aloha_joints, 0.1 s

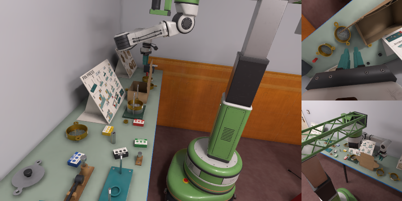R joints -33 69 95 123 -70 -98 -84, 611 -168 227, 0 1 -100, 10 99 1, 16. Torso joints 537. Base. Camera 109 1142 586, 27 -85 -44, -93 -35 10
[-0.581, 1.200, 1.654, 2.152, -1.218, -1.714, -1.462, 0.17, 0.537, 0.000, 0.000, 0.000]

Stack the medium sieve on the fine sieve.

[-0.422, 1.154, 1.610, 2.085, -1.186, -1.738, -1.699, 0.17, 0.536, 0.000, 0.000, 0.000]
